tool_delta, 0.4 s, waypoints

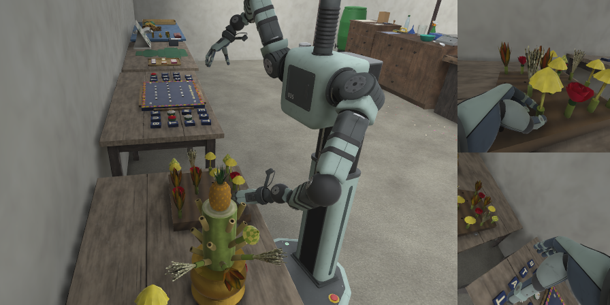R -38 355 1527, 0 100 0, -90 0 -43, 81, tips 13 -10 103, 18 89 104, 3 90 105, -11 90 102. L 58 749 1040, -26 58 77, 95 0 31, 4, tips 13 -27 104, 13 -51 106, 6 -37 62, -8 -34 55. Base. Camera 1513, 1 47 88, 100 -3 0

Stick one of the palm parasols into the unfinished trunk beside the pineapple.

R500500500500500500500 L501500499500500500496t501491497i501510496m500500497r500500498 B500500500
